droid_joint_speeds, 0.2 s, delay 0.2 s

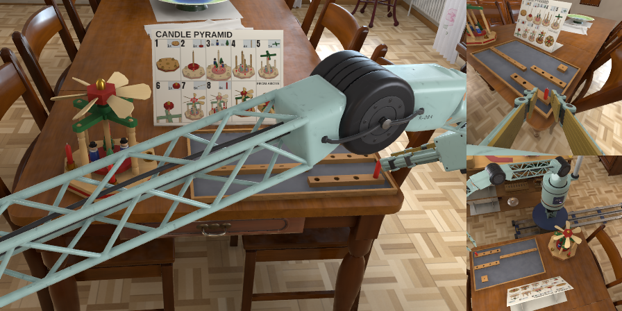R joints 73 71 42 47 86 64, 568 -892 869, 63 41 -66, 53 -85 -2, 37. Torso joints 33. Base. Camera -358 -345 1544, 82 -11 -57, -11 -99 4

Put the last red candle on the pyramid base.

[0.00, 0.00, -0.01, 0.00, 0.00, 0.00, 0.79, 0.000, 0.000, 0.000, 0.00]
